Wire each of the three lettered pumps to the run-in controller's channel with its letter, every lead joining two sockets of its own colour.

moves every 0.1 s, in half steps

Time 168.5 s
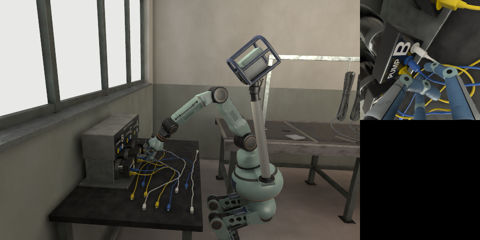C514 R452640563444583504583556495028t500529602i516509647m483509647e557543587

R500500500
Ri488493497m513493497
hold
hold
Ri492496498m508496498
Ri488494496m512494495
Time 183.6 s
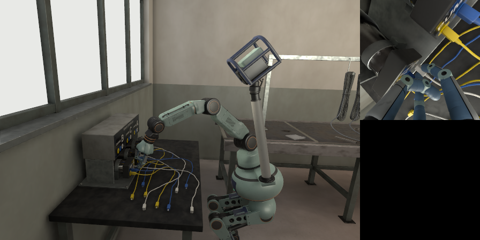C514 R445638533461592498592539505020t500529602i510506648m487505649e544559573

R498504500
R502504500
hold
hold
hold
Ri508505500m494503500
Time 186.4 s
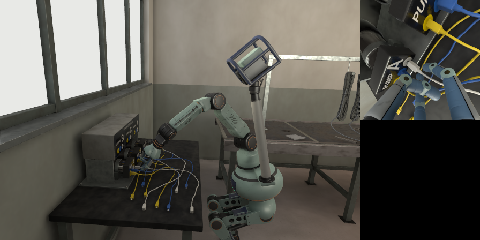C514 R450640533444583504583556494020t500529602i511506647m489506647e551551574

hold
Ri491496496m510495495
Ri486494494m514494493
Ri482493491m518492490
Ri479493488m521492487
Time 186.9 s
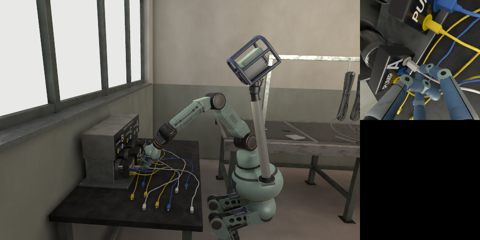C514 R450640533444583504583556494014t500529602i508502646m492503646e552551574

Ri477494485m523492485
Ri475495484m524494484
hold
hold
R496500498
R492502497
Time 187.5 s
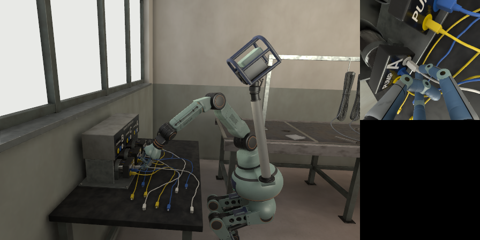C514 R450640533444583504583556494013t500529602i507501646m492502646e551551574

R488502495
R482502497
R478502499
R474502500
R474500500i498497498m499496502
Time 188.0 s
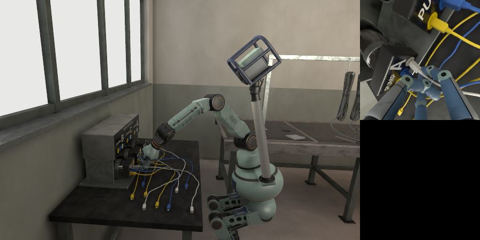C514 R448640532445583504583555494014t500529602i505507646m498508644e550553573

R472500502m497491502
R476500504500500498500m497488501
R484502503500500494500i495488495m497480497
R492498503497500490500i493480492m501478494
R496500502497500484500i491474487m504476491
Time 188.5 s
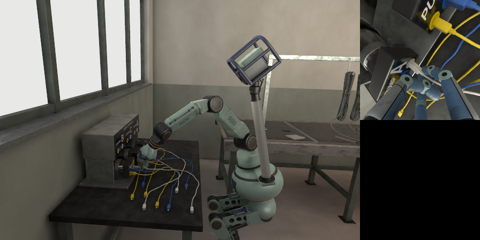C514 R447641532451587503587549494014t500529602i506506646m495506646e548555572

R494498502499500484500i488473484m506476489
R494494502499500488500i488474483m506477487
Ri487477483m506479487
R488488503498500500500
R486488503
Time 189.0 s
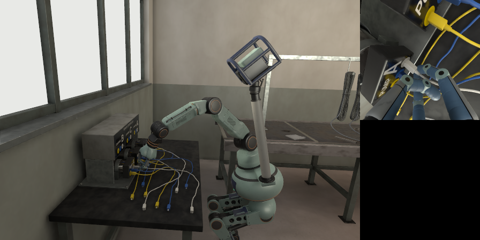C514 R449642532459591503591541494011t500529602i505497643m495497642e546558572

hold
Ri509505503m491505503
Ri512507502m488507502
R486488503500500502500i511505500m489506500
Ri514500498m488503498
Ri516499498m492503501
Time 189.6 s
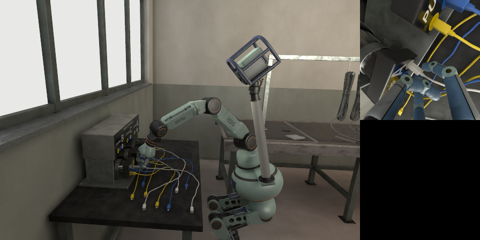C514 R447640532458591503591542493025t500529602i516504644m485504642e545558572

R500502498i509500501m495501503
Ri499501502m497501505
Ri493501502m499499504
Ri493500501m498499504
Rm497499504
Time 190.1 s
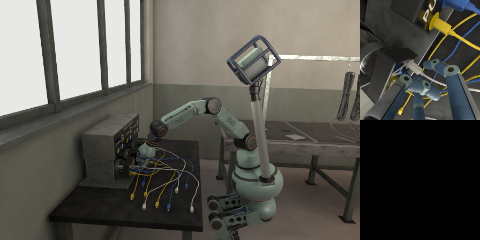C514 R447640532458591502590542494028t500529602i520505646m483504646e545558572

Rm496499502
Ri499500500m495499499
Rm493500497
R500502500i499500500m489502497
R502496498m489502497
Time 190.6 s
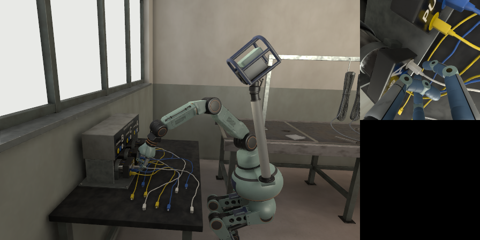C514 R447640532458591502591542494028t500529602i518504646m482504644e545558572

R508486497m491502498
R516474499500502500500m494502501
R526464502500506500500m502501503
R541456511500518500500i499503500m507502503
R555452520500532500500i499504500m509502502
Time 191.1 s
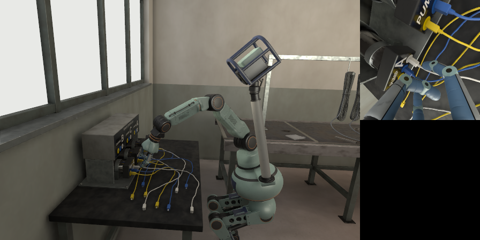C514 R453633533458591505590542488032t500529602i517505646m476507645e551552574

R572450529500544498500m507502501
R582454535500554498500i500503501
R585458539500560498500
R583460541500564498500m501501500
R573466537502568498500
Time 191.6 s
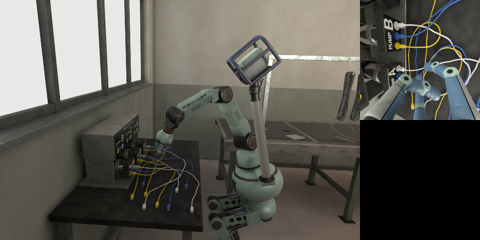C514 R474621543465591523573542446029t500529602i517509647m483509646e563541579

R560476534502574496500
R544490531500584496500
R532498530500590498500
R526504528500592498500
R526504528500594498500
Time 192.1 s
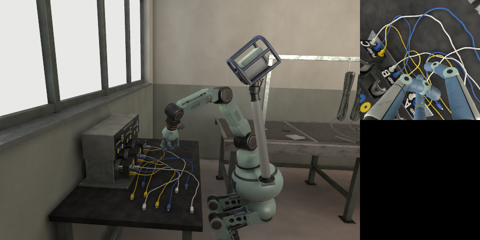C514 R486617552492591541515541410029t500529602i517509647m483510646e561543577

R524504526500592498500
R524504528500592498500
R524502528500592498500
R524502528500592498500
R524504528500592500500
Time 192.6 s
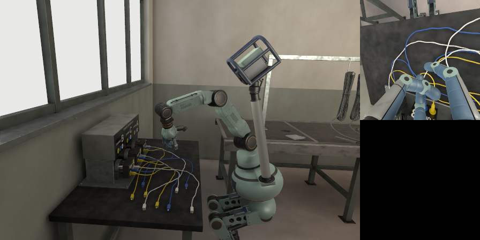C514 R494618559526591532442542430029t500529602i517509647m483510646e554548579

R524504528498592500500
R524502528498592500500
R524502528500592498500
R524502528500592500500
R524502528500592500500
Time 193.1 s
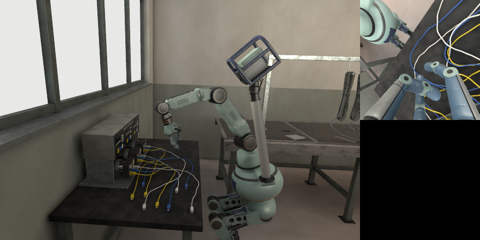C514 R501619566541591501409541498029t500529602i517509647m483510646e557543589

R526502528498592500500
R524502528498590500500
R524502528500592500500
R526502528500592500500
R526502528500592500500
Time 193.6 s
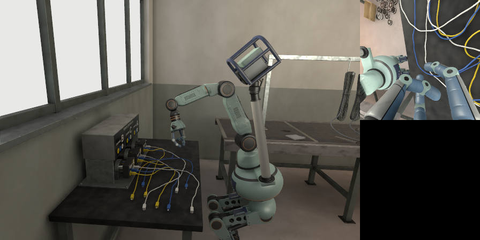C514 R508620572527591469439541568029t500529602i517509647m483510646e573534598

R524502528500590500500
R522502525500582500500
R519500521500572500500
R515500515502552500500
R511502511502532500500
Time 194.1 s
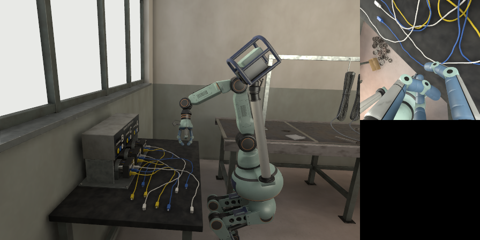C514 R512620578501591459498541591029t500529602i517509647m483510646e591528599

R502502506500514500500
R500500500500504500500
hold
hold
hold
